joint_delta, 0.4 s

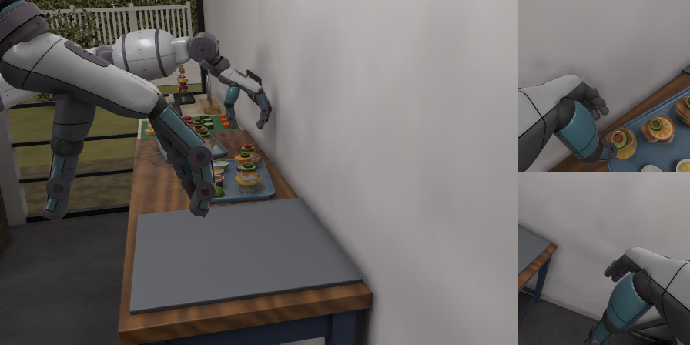R joints 115 73 -46 128 81 -98 50, 582 -329 311, 1 0 -100, 100 0 1, 119, tips 21 -14 152, 30 130 154, 6 130 155. L joints 141 79 -104 84 90 -59 6, 764 645 150, 0 0 -100, -100 0 0, 56, tips 21 -19 153, 34 -96 155, 10 -96 154. Torso joints 371. Camera 679 -805 496, 7 94 -33, 100 -9 -3

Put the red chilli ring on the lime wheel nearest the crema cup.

R502499501499501498500500t500500500i500500500 L555511523516500422503525t500512500i500487500m499487500 T499
